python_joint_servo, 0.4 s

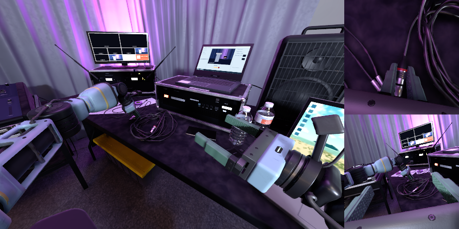R joints 82 9 -36 120 -121 48 -3, 494 95 236, 27 96 8, 96 -28 0, 110. L joints 127 55 -87 39 104 -71 -56, 678 597 17, 39 -14 -91, -57 -81 -12, 18. Torso joints 221. Head 34 28. Camera 245 51 396, 73 50 -48, 56 -83 0
right.servo_j([1.437, 0.152, -0.623, 2.101, -2.107, 0.842, -0.052])
right.gripper.move(0.110)
left.servo_j([2.213, 0.968, -1.526, 0.675, 1.811, -1.235, -0.974])
left.gripper.move(0.018)
torso.move(0.221)
head.move(0.599, 0.497)

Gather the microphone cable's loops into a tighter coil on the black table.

right.servo_j([1.439, 0.151, -0.623, 2.102, -2.108, 0.844, -0.050])
left.servo_j([2.270, 1.014, -1.636, 0.852, 1.720, -1.157, -0.389])
left.gripper.move(0.013)
head.move(0.596, 0.497)
